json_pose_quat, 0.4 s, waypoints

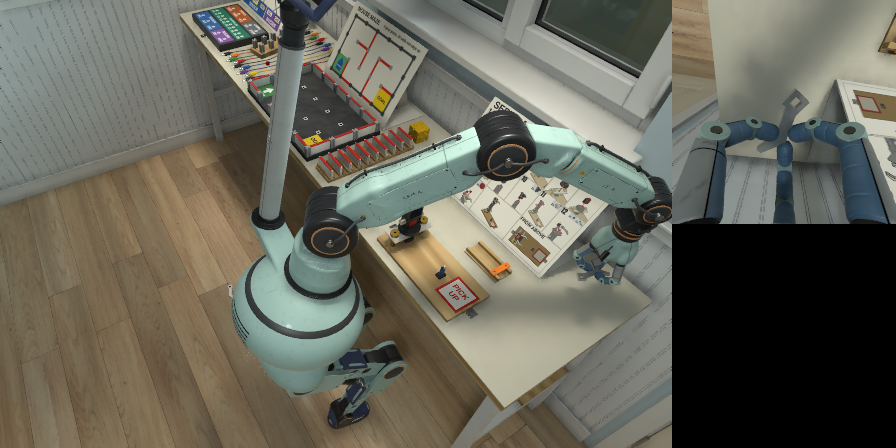R 530 -290 839, 0 2 -100, 27 96 2, 12, tips 0 -15 133, 11 7 132, -11 7 132. Base. Camera -328 -592 1734, 30 59 -75, 90 -44 2
{"arm": {"position": [0.530, -0.290, 0.839], "rotation": [0.002, -0.135, -0.991, -0.010], "gripper": 0.012, "thumb": [0.000, -0.015, 0.133], "index": [0.011, 0.007, 0.132], "middle": [-0.011, 0.007, 0.132]}, "base": [0.000, 0.000, 0.000]}

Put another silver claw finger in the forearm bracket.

{"arm": {"position": [0.416, -0.219, 0.901], "rotation": [0.004, -0.282, -0.959, -0.016], "gripper": 0.000, "thumb": [0.000, -0.011, 0.130], "index": [0.010, 0.004, 0.131], "middle": [-0.009, 0.004, 0.130]}}
